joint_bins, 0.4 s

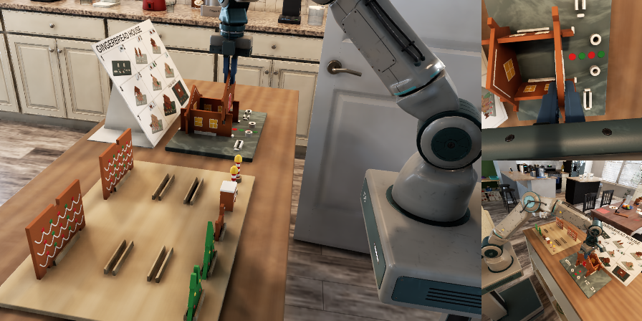R joints 14 43 -38 75 26 70 39, 549 -348 168, 1 0 -100, -100 2 -1, 6. Torso joints 525. Base. Camera 363 773 513, 11 -88 -47, -99 -15 6

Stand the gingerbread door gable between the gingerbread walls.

125 136 125 136 137 116 122 1 128 128 128 128
